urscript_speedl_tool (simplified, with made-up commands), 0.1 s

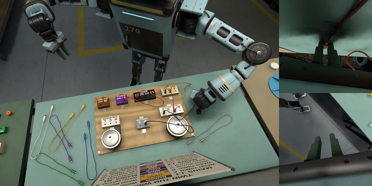R -449 678 620, 14 99 -6, -39 0 -92, 23. L 340 912 486, 28 74 61, -91 0 41, 12. Base. Camera 916, -4 88 48, 100 5 0

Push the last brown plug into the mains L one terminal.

right: speedl(in_tool([0.000, 0.000, 0.000, 0.00, 0.00, 0.00]), a=5)
right: rq_move(203)
left: speedl(in_tool([0.000, 0.000, 0.000, 0.00, 0.00, 0.00]), a=5)
left: rq_move(255)
set_base([0.000, 0.000, 0.00])
